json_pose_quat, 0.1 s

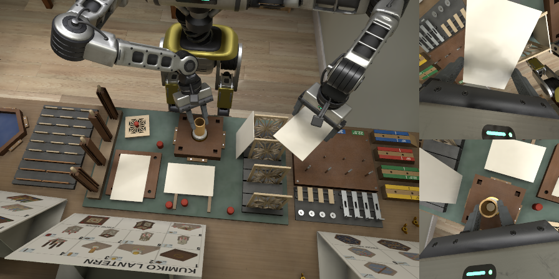R 358 30 941, 41 23 -88, 49 -87 0, 35. L 400 354 1058, 0 0 -100, -67 -74 0, 103. Base. Camera 822 78 1746, -45 -1 -89, -8 100 3
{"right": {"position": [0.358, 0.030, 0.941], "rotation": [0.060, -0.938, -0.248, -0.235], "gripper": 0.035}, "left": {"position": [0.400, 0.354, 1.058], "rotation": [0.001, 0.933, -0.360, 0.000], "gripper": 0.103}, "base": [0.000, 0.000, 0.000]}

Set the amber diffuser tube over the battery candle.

{"right": {"position": [0.358, 0.030, 0.936], "gripper": 0.000}, "left": {"gripper": 0.092}}
